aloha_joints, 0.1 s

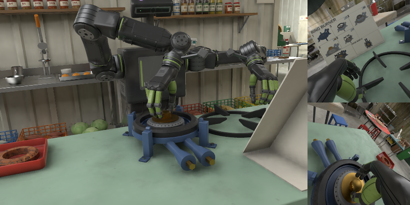R joints 126 15 -116 100 -83 97 -44, 465 -103 95, 0 1 -100, 48 -88 -1, 40, tips 15 19 124, 23 74 125, 6 74 125, -10 40 66, -21 39 59. L joints 83 84 -72 132 -112 61 -123, 429 274 75, 15 -22 -97, -99 0 -15, 32, tips 15 -23 124, 21 -71 125, 4 -70 125, -12 -71 121, -27 -73 110. Torso joints 261. Base. Camera 1195 -368 325, -92 29 -25, 31 95 -5
[1.443, 1.470, -1.248, 2.312, -1.951, 1.061, -2.139, 0.33, 0.015, -0.023, 0.124, 0.021, -0.071, 0.125, 0.004, -0.070, 0.125, -0.012, -0.071, 0.121, -0.027, -0.073, 0.110, 2.199, 0.259, -2.028, 1.748, -1.444, 1.698, -0.770, 0.41, 0.015, 0.019, 0.124, 0.023, 0.074, 0.125, 0.006, 0.074, 0.125, -0.010, 0.040, 0.066, -0.021, 0.039, 0.059, 0.261, 0.000, 0.000, 0.000]

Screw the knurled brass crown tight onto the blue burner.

[1.443, 1.469, -1.248, 2.312, -1.952, 1.062, -2.138, 0.33, 0.015, -0.023, 0.124, 0.021, -0.071, 0.125, 0.003, -0.071, 0.125, -0.012, -0.072, 0.121, -0.027, -0.073, 0.110, 2.215, 0.419, -1.998, 1.954, -1.660, 1.497, -1.125, 0.31, 0.015, 0.024, 0.124, 0.024, 0.069, 0.125, 0.006, 0.069, 0.125, -0.010, 0.040, 0.065, -0.021, 0.039, 0.060, 0.261, 0.000, 0.000, 0.000]
